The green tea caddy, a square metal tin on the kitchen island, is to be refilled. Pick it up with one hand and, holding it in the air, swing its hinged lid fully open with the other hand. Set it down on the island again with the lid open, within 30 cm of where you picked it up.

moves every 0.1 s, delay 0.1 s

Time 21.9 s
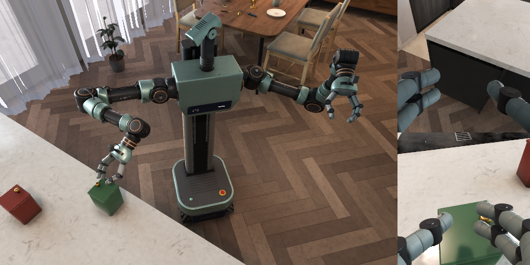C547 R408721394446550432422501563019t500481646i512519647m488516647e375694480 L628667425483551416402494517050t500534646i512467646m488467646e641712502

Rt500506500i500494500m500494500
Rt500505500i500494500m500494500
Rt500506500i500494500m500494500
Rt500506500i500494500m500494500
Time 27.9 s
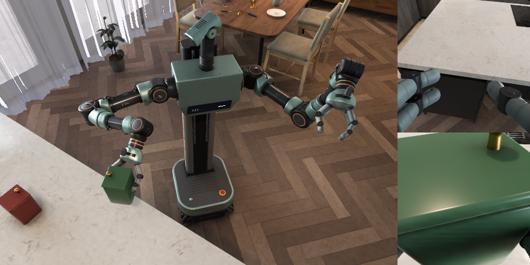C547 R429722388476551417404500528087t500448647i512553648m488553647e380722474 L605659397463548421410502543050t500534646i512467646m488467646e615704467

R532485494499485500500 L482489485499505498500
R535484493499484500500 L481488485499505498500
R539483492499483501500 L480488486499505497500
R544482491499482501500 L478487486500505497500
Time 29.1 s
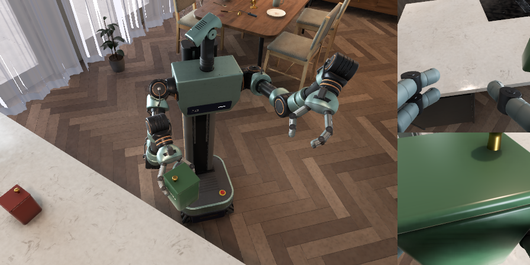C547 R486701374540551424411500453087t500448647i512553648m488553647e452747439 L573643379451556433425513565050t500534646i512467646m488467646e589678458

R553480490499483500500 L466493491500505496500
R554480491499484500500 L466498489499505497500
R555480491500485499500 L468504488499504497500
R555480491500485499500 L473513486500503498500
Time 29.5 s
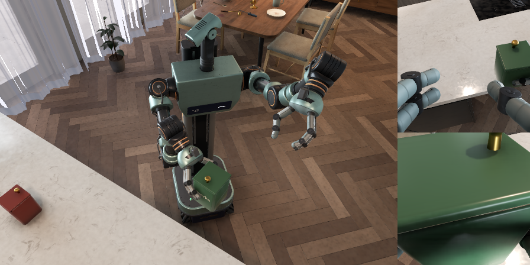C547 R513692368559551438428500431087t500448647i512553648m488553647e474734435 L557641373449559437432517571050t500534646i512467646m488467646e578669458

R554480491499485499500 L478519485
R545483493499487499500 L484521487
R534487495500490499500 L490518491499500500500
R522491498500494499500 L494512495
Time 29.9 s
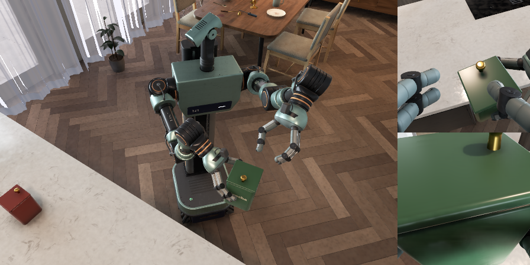C547 R536685365571551451444500417087t500448647i512553648m488553647e482722434 L548649366449560438433518572050t500534646i512467646m488467646e574674456

R512493500500497499500 L496507499
R505496501
hold
R499499501499500500500
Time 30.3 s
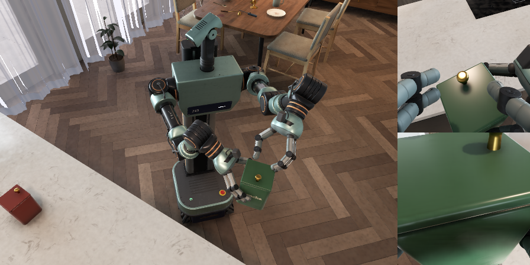C547 R541684364574551455448500415087t500448647i512553648m488553647e484719434 L547652364449559438433518572050t500534646i512467646m488467646e573676455

R498498501
hold
hold
hold
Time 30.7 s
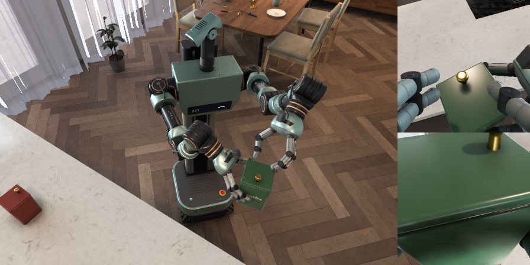C547 R541684364574550455448500415087t500448647i512553648m488553647e484719434 L547652365449559438433518572050t500534646i512467646m488467646e573676455

L499499503
L499498504
R500497502
L499499504
hold
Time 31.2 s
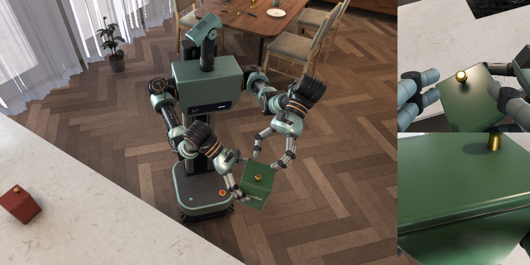C547 R541683364574550455448500415087t500448647i512553648m488553647e484719434 L547652365449559438433518572050t500534646i512467646m488467646e573676455

hold
R499498502 L498501500t500496500i500504500m500504500
L496505497t500495500i500505500m500505500
L493510493500500501500t500495500
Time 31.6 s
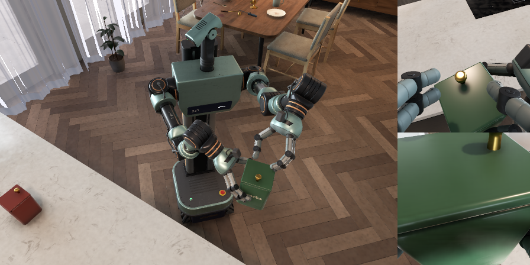C547 R541683364574550455448500415087t500448647i512553648m488553647e484719434 L547653365449559438433518572047t500533646i512468646m488468646e573676455

L490515489t500495500i500505500m500505500
L489516488499500502500t500495500i500505500m500505500
L491513491t500495500i500505500m500505500
L494509495t500495500i500505500m500505500
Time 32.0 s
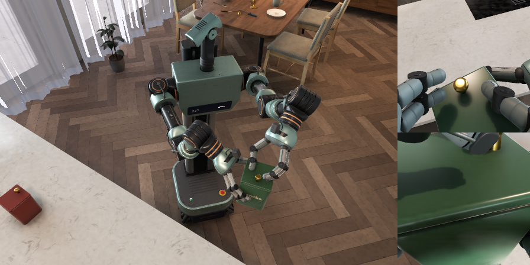C547 R541683364574550455448500415087t500448647i512553648m488553647e484719434 L543659359447558438433517572035t500526646i512474646m488474646e571679454

L496505498t500495500i500505500m500505500
Lt500495500i500505500m500505500
Lt500495500i500504500m500504500
L500499502t500495500i500504500m500504500
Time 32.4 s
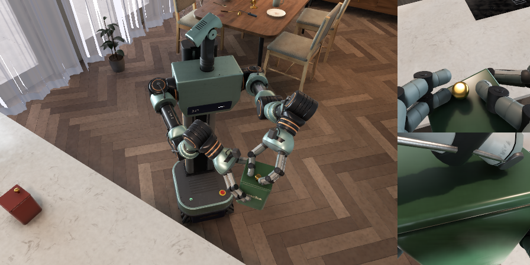C547 R541683364574550455448500415087t500448647i512553648m488553647e484719434 L541661358447558438433517572023t500520646i512480646m488480646e570680454

Lt500495500i500504500m500504500
Lt500495500i500504500m500504500
Lt500495500i500505500m500505500
Lt500495500i500505500m500505500
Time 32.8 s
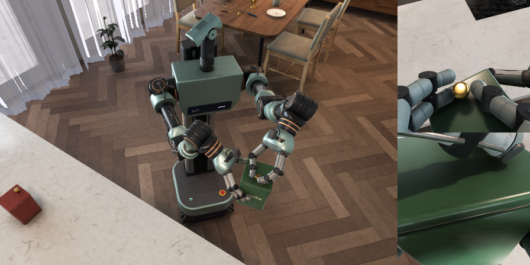C547 R541683364574550455448500415087t500448647i512553648m488553647e484719434 L541661357447558438433517572013t500514646i512484646m488484646e570680454

Lt500495500i500505500m500505500
Lt500500499i500505500m500499500
Lt500501499i500505500m500500499
Li500505500
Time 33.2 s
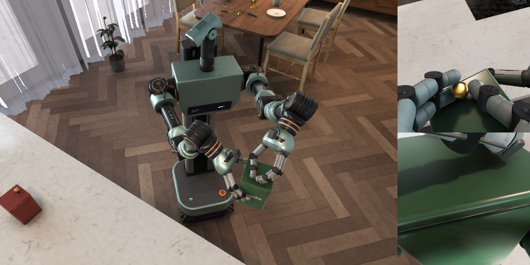C547 R541683364574550455448500415087t500448647i512553648m488553647e484719434 L541661357447558438433517572009t500513646i512489647m488485647e570680454

Li500505500
Li500503500
Lt500492497i500506497m500506498
L499499503500499501500t500483493i500511494m500512496
Lt500478489i500516491m500517493
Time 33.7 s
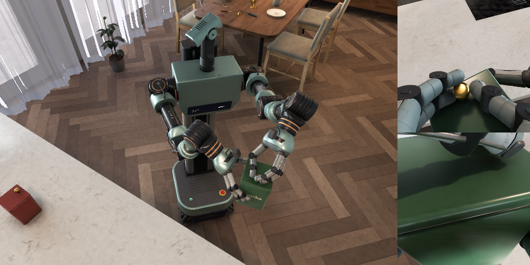C547 R541683364574550455448500415087t500448647i512553648m488553647e484719434 L541661357447558437433517572006t500513645i512494646m488486646e570681454

Ri500493501m500482500 L500499503t500483492i500510495m500515494
L500497504498500500500t500487494i500502500
L500495505497501500500t500486493i500504498m500517493
R499499502 L501493505495501500500t500484491i500506497m500518492
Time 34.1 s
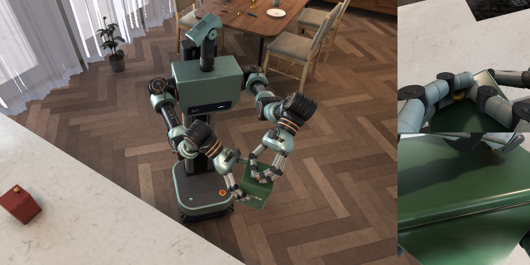C547 R541683364573550455448499415087t500448647i512552648m488553647e484719434 L541661358448557436432517571000t500510644i512502642m488486646e570682453

L502490506493501501500t500482491i500507496m500519492
L503487508490500501500
L503488509489501501500
L503487511488501501500m500518493
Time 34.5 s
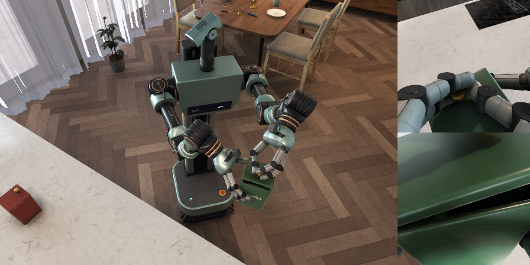C547 R541683364573551455448499415087t500448647i512552648m488553647e484719434 L542658359446549432433524570000t500510644i512503642m488486646e571688452

L504486513487500501500
L504488515486500501500
R499498502500500499500 L505489516486500501500
L505491517486500502500
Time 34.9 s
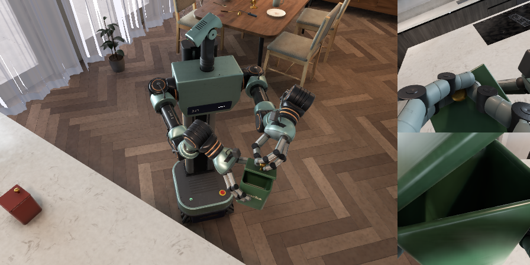C547 R541683364573551455448499415087t500448647i512552648m488553647e484719434 L544652364445532422433538563000t500509644i512503642m488485647e572702451

L505492518486499502500
L505494518486499501500
L505495519486498501500m500520491
L505498519487498501500
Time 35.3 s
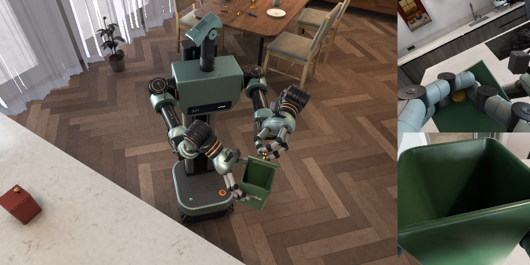C547 R541684364574550455448500415087t500448647i512552648m488553647e484719434 L546649370446515417431548554000t500509644i512503642m488485647e572712452

L505499519487498502500
L505501518487498502500
L504503517488497502500
L504504516489497502500t500489495i500502500m500516494
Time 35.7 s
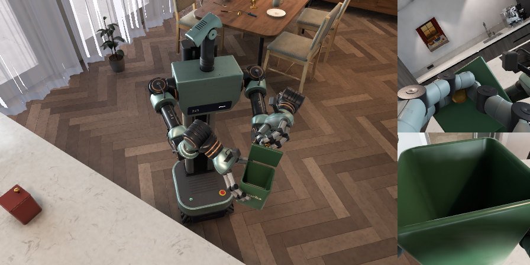C547 R541683364574550455448500415087t500448647i512552648m488553647e484719434 L548648377449496414428556540000t500509644i512503642m488485647e571724455

L503504514490498502500t500495498i500498501m500513495
L502504512491498502500i500498501
L502504510492498501500
L501502506m500512495
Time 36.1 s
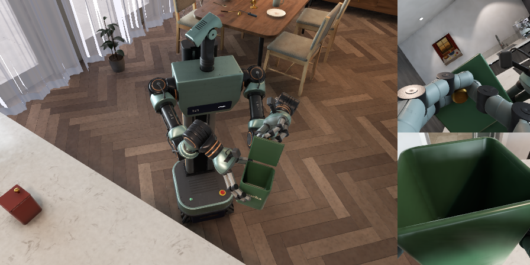C547 R541683364574550455448500415087t500448647i512552648m488553647e484719434 L550651383453480414424559527000t500510645i512501643m488485647e567737460

Lt500492496i500501499m500514494
R499498501 Lt500489495i500503498m500516493
Lt500487494i500504498m500517492
L501499503t500490495m500514494
Lt500497499i500501500m500505499
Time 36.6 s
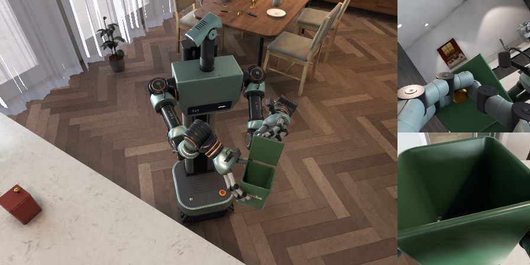C547 R541683364573550454448499415087t500448647i512552648m488553647e484719434 L550651384454478414424560526000t500510644i512502642m488485647e567738461

L501499504t500501500i500498500m500499500
L501499504t500503500i500497501m500498500
Lt500503500i500495501m500497500
L500499503t500504500i500494501m500497499
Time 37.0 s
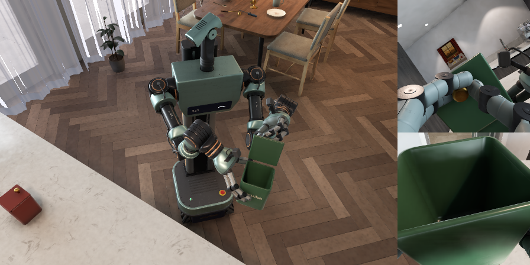C547 R541684364573550454448499415087t500448647i512552648m488553647e484719434 L551651385454478414424560526006t500513645i512499643m488482648e568738461

Lt500513500i500481502m500489499
Lt500517500i500480502m500484499
L500499503i500478502m500488499
Lt500508500i500484502m500495500
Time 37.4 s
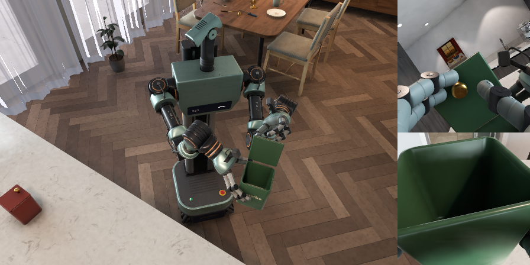C547 R541684364574550455448500415087t500448647i512552648m488553647e484719434 L551651385454478414424560526036t500528645i512480645m488469647e568738461

L500500503m500501500
L503502509
L507503518
L512505530
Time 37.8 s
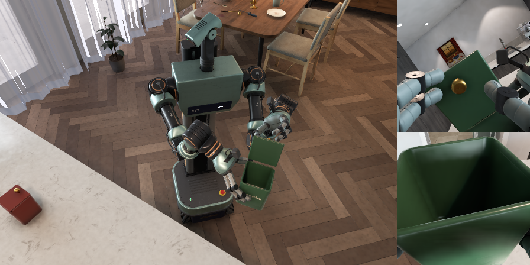C547 R541684364574550455448500415087t500448647i512552648m488553647e484719434 L552652387454478414424560526044t500531645i512471646m488470647e569739461

L516508538i500499500
L513507531
L508504520
L502501509
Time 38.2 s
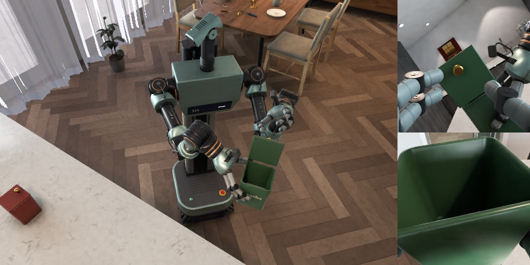C547 R541683364574550455448500415087t500448647i512552648m488553647e484719434 L558655401454478414424560525044t500531645i512470646m488470647e581745467

L499499503
hold
hold
hold
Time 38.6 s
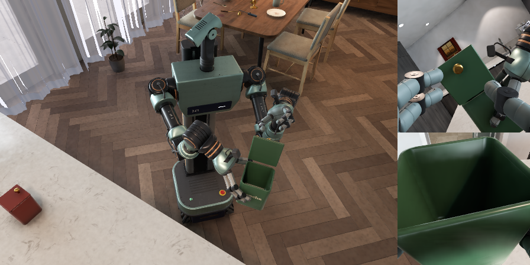C547 R541684364574550455448500415087t500448647i512552648m488553647e484719434 L558655401454478414424560526044t500531645i512470646m488470647e581745467

hold
hold
L500499501
hold
hold
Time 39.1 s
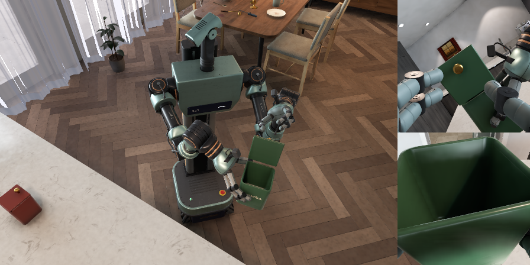C547 R541684364574550455448500415087t500448647i512552648m488553647e484719434 L559655401454478414424560526044t500531645i512470646m488470647e582745467

hold
R493498503500502499500 L502496504502499502500t500509500i500491500m500492500
R484499504500504499500 L505494507505499504500t500517500i500483500m500483500
R470504506500508498500 L511492511510499506500t500524500i500476500m500476500
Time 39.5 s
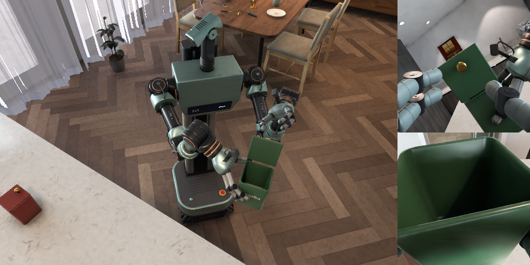C547 R538684364573550453445500416087t500448647i512552648m488553647e483721434 L560654402455480413422556527057t500538645i512464647m488464647e584744466

R458509508500511498500 L517491514515498508500t500528500i500475500m500474500
R448514509500514498500 L521491515517497509500t500519500i500481500m500481500
R442516510500516499500 L521491515517497510500
R439517511500517500500 L520491515518497510500
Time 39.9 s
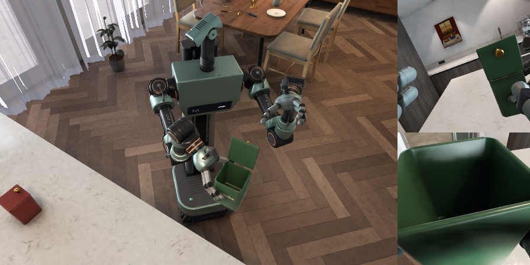C547 R517690367563548439430502429087t500448647i512552648m488553647e473734435 L569652407460496409415538536107t500563646i512439647m488439647e599733465

R439517512500517500500 L519492515518497510500
R439518512500518500500 L520492516517497510500
R440518511500518500500 L519492516517497510500
R440517512501519500500 L518493514516497509500
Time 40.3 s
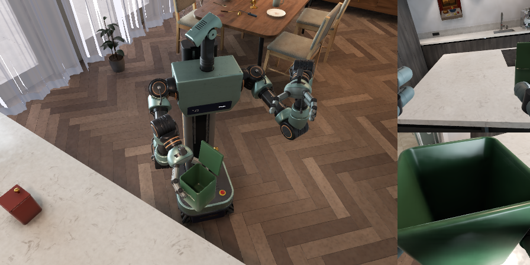C547 R491698371545547424414502450087t500448647i512552648m488553647e454745438 L577649413463514408409514539109t500564646i512438647m488438647e611719467

R439518512501519500500 L515494512513497508500
R440518512500520500500 L511496509509498506500
R441518512500520501500 L506497506506499503500
R444517513500520501500 L503498504
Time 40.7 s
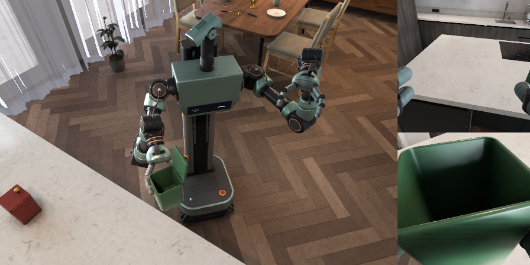C547 R464706376521548415403502477087t500448647i512552648m488553647e425750447 L583648417464525410407500537109t500564646i512438647m488438647e615711468

R446516512500520500500
R448516511500520500500
R452515510500518500500
R454514510500518500500
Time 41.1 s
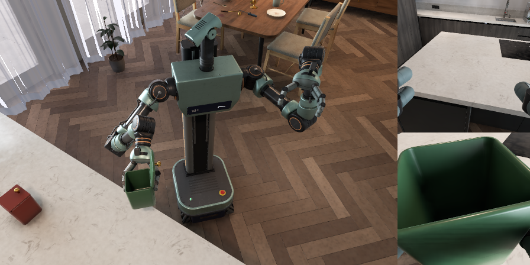C547 R441714380495548412400502506087t500448647i512552648m488553647e394739463 L583648417464526410407500537109t500564646i512438647m488438647e615711468

R458513509500518500500 L500499502500500501500
R461512508500517500500
R464512507500517500500
R466513507500517500500e481445517
